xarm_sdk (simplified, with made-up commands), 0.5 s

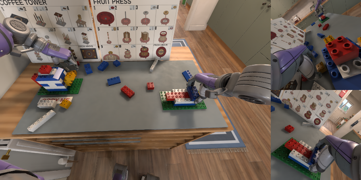R 457 -155 62, 0 0 -100, 95 30 0, 58, tips 15 10 124, 23 83 125, 6 83 125, -10 43 56. L 461 455 45, 0 0 -100, -44 90 0, 25, tips 15 -19 124, 15 -75 126, 6 -43 74, -10 -40 66. Base. Head 15 55. Camera 158 19 435, 55 15 -82, 26 -96 0
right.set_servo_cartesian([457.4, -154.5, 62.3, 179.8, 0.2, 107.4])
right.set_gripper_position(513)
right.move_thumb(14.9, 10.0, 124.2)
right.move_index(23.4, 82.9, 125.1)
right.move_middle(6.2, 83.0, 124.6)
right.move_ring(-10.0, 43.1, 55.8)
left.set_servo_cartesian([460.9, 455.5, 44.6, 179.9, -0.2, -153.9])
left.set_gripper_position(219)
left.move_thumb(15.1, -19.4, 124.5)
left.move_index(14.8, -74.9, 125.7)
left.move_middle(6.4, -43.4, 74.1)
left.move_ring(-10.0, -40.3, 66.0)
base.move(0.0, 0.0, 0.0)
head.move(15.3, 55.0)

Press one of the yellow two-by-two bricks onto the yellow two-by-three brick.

right.set_servo_cartesian([457.4, -154.7, 69.8, 179.8, 0.3, 107.4])
right.set_gripper_position(602)
right.move_thumb(14.5, 2.4, 123.6)
right.move_index(23.3, 89.7, 125.1)
right.move_middle(6.2, 89.3, 124.5)
right.move_ring(-10.0, 42.1, 57.7)
left.set_servo_cartesian([461.8, 456.1, 25.9, 179.9, -0.1, -153.9])
left.set_gripper_position(112)
left.move_thumb(15.1, -25.3, 124.4)
left.move_index(14.9, -63.6, 125.8)
left.move_middle(6.4, -43.4, 74.2)
left.move_ring(-10.0, -40.3, 66.8)
base.move(0.1, -0.1, 0.0)
